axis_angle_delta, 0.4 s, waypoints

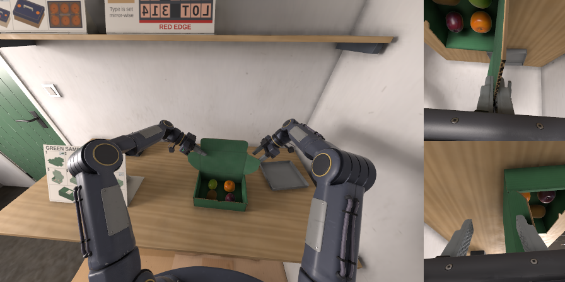R 611 -165 1037, -1 55 -83, -100 -1 0, 61. L 580 104 1071, 0 -82 -57, 100 0 0, 2. Base. Camera 53 15 1557, 79 8 -61, 10 -100 0

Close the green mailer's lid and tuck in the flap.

right position: -3.5 3.1 -0.5; rotation: 1.00 0.02 -0.01 17.0; gripper: 5.8
left position: 0.1 0.0 0.0; rotation: -0.09 0.36 0.93 0.4; gripper: 0.0
base: 0.0 0.0 0.0
